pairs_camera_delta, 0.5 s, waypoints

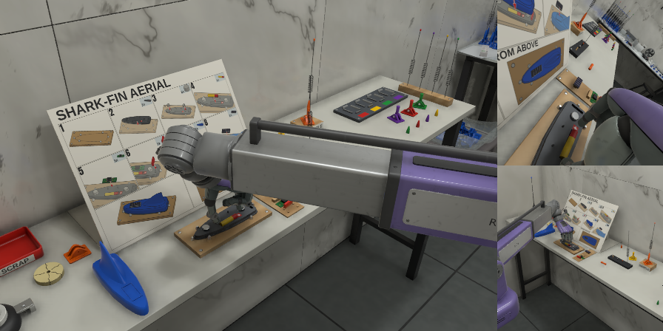R -42 95 933, -1 84 54, 73 -36 57, 27, tips 15 15 122, 15 79 123, 7 35 82, -8 30 72, -18 31 64. Base. Camera 629, 0 -84 -54

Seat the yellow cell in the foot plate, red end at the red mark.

position x=+0 y=+0 z=+0 grip=-17 thumb thumb_x=+0 thumb_y=+12 thumb_z=+1 index index_x=+0 index_y=-11 index_z=+0 middle middle_x=-1 middle_y=+2 middle_z=+5 ring ring_x=+0 ring_y=+1 ring_z=+6 little little_x=+0 little_y=+1 little_z=+7 | base forward=+0 left=+0 turn_left=+0.0
